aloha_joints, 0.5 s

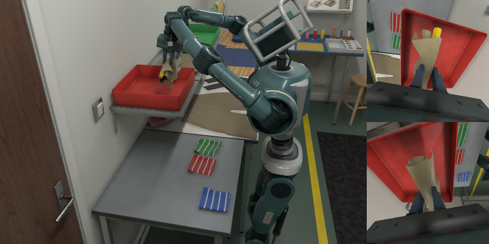R joints 129 39 -106 76 -54 85 126, 529 -179 537, 20 34 -92, -98 0 -21, 21. L joints 125 -5 -99 46 -61 92 142, 530 -67 546, 21 -14 -97, 98 1 21, 21. Torso joints 505. Base. Camera 87 1351 1095, 22 -83 -51, -97 -24 -3
[2.184, -0.091, -1.722, 0.803, -1.066, 1.608, 2.482, 0.19, 2.251, 0.676, -1.846, 1.334, -0.946, 1.482, 2.199, 0.19, 0.505, 0.000, 0.000, 0.000]

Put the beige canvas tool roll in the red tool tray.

[2.113, -0.124, -1.755, 0.772, -1.106, 1.534, 2.462, 0.15, 2.192, 0.683, -1.893, 1.318, -0.965, 1.399, 2.134, 0.15, 0.506, 0.000, 0.000, 0.000]
